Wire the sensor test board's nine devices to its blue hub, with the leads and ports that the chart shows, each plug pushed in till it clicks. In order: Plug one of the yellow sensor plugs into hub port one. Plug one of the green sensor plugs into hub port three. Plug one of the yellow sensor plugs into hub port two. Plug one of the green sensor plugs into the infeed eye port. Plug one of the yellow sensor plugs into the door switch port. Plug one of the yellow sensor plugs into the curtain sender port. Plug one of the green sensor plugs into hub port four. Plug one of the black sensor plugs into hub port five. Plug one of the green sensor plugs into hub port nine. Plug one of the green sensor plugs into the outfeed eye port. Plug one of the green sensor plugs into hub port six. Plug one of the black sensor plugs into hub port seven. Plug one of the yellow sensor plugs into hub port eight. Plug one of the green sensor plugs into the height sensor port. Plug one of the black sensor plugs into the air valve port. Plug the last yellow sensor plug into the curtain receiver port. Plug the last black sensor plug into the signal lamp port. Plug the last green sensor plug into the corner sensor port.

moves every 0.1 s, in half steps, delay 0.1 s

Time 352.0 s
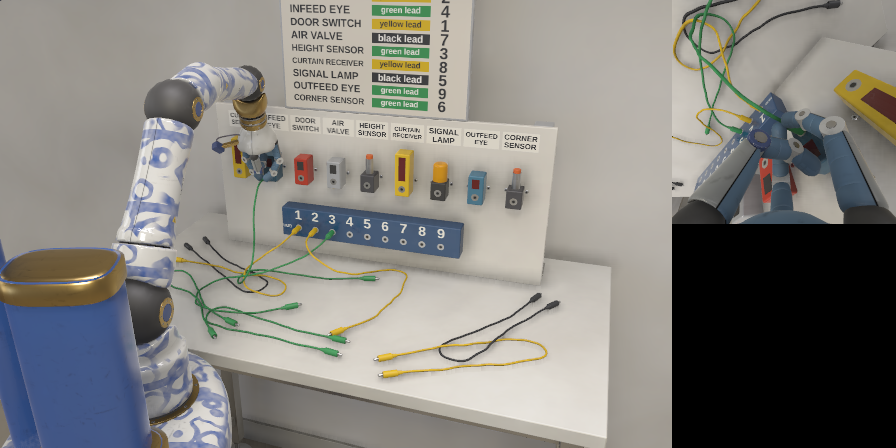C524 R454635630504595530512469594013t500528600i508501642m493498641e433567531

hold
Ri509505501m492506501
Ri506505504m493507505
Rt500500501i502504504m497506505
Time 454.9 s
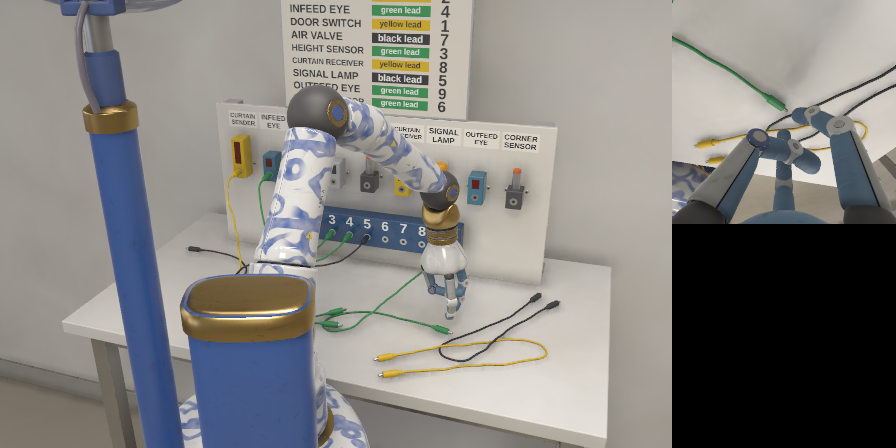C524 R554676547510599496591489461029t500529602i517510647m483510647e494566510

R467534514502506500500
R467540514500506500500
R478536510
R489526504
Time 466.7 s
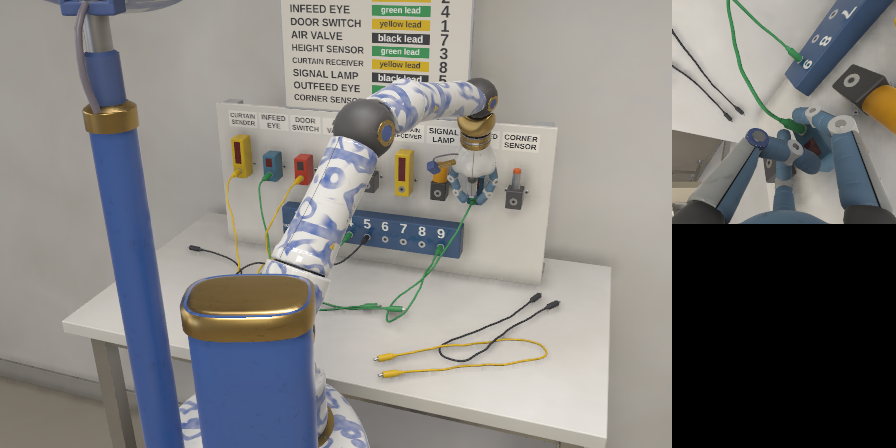C524 R570635588506595530520469593029t500529602i517510646m483510646e512572509

R488476479500506500500
R479470470500514500500
R461470460498530500500
R446480453498544500500
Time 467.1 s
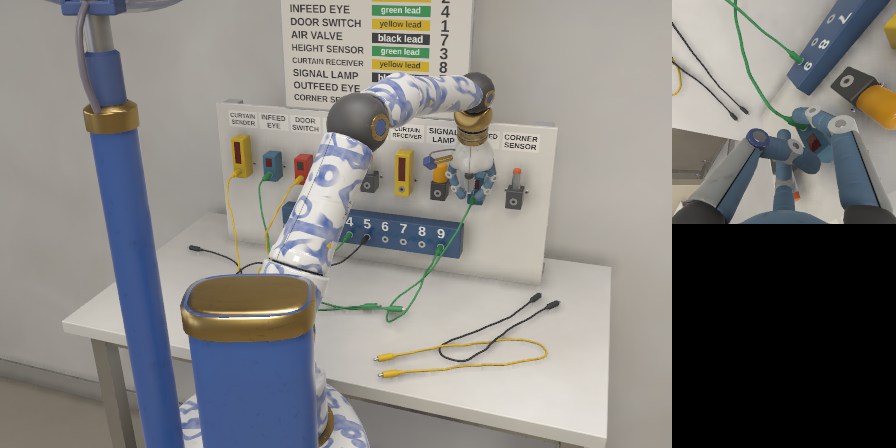C524 R568630585508595530525469592029t500529602i517510646m483509646e509567505

R428500450496558501500
R420526448496570501500
R418552452495576503500
R419572456495576503500
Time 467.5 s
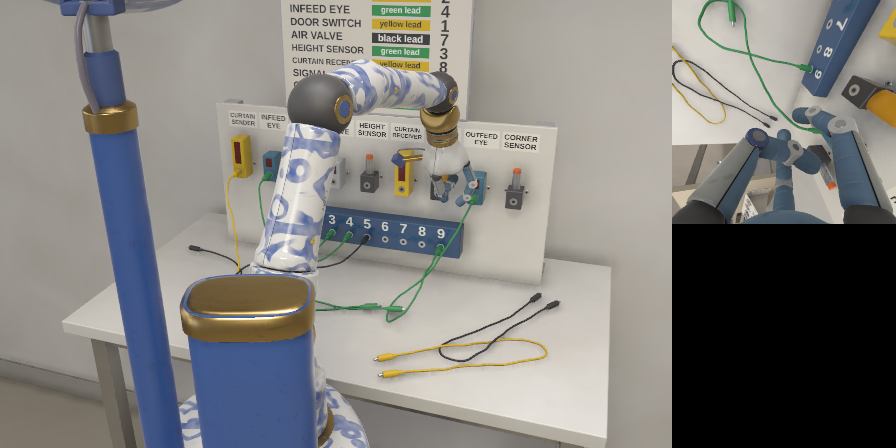C524 R554631574518595524559470575029t500529602i517510646m484510646e494558495

R426590462495576503500
R432602471495576503500
R444610481497576504500
R455612491500574502500
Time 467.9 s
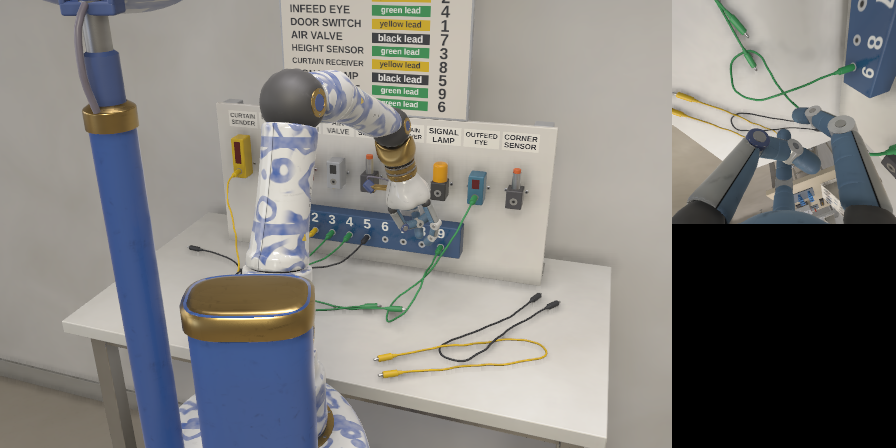C524 R539648566525596510590473534029t500529602i517510646m484510646e486557495

R466604498500566502500
R477590502500558502500
R487564504500542502500
R493540505502526502500
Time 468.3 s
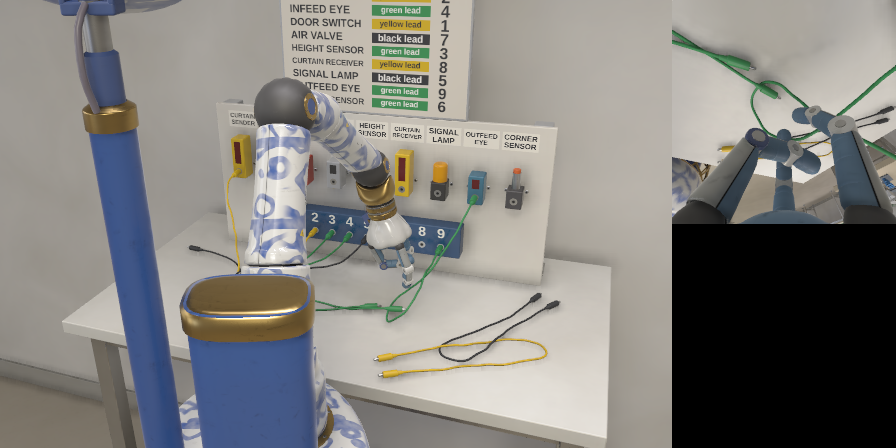C524 R531670565525597497596475488029t500529602i517510646m484510646e482563509

R495518503502512500500
hold
R500500500
hold
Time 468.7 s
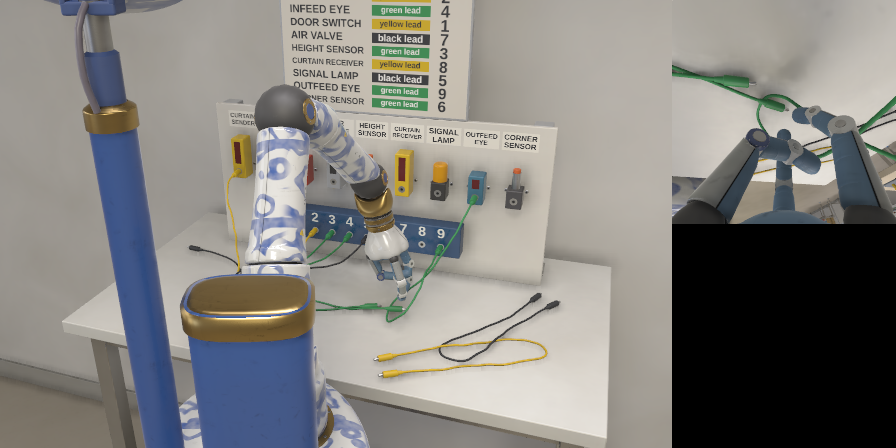C524 R530676566524597494594475476029t500529602i517510646m484510646e481566513

hold
hold
hold
hold
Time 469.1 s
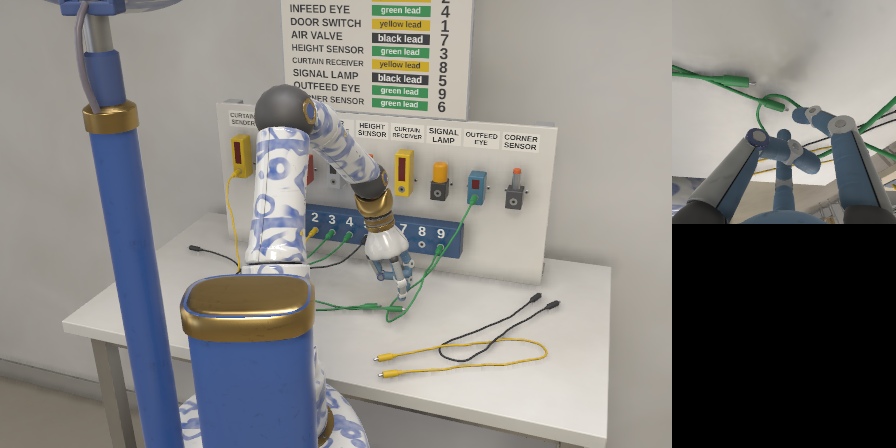C524 R530676566524597494594476476029t500529602i517510646m484510646e481566513

R494510497500498502500
R489522494500496502500
R487536493500494500500
R487540493500494500500
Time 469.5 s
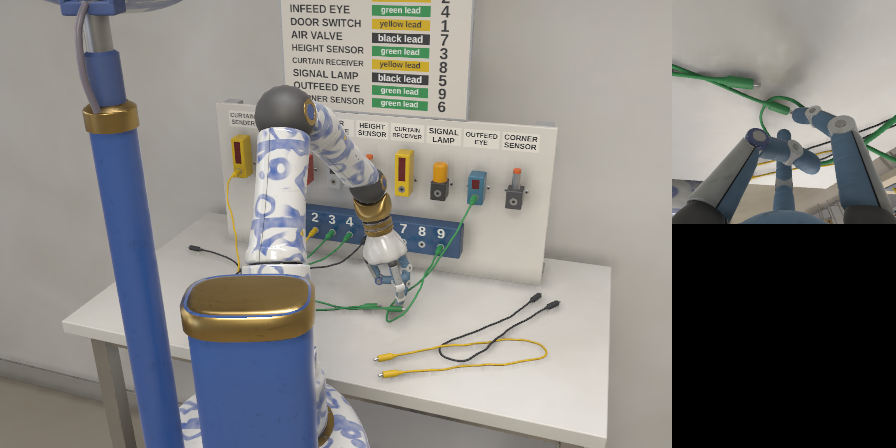C524 R529678565523597495595476478029t500529602i517510646m484510646e481567514

R493534497
R498522498
R500512500
hold
